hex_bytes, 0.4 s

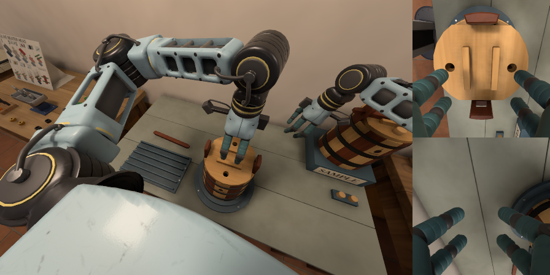R 330 409 329, -18 98 11, -50 0 -87, 36, tips 18 -26 131, 19 26 131, -19 26 131, -19 -25 131. L 78 323 202, 0 100 0, 35 0 94, 72, tips 18 44 131, 19 -44 131, -19 -44 131, -19 44 131. Base. Head 28 55. Camera 635, 0 82 57, 100 0 0

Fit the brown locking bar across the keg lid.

8057FA803800800800ABE8008008008008008008008008008008008007FC8078028008008005BD8008008008008008008008008008008008007E680281D800800
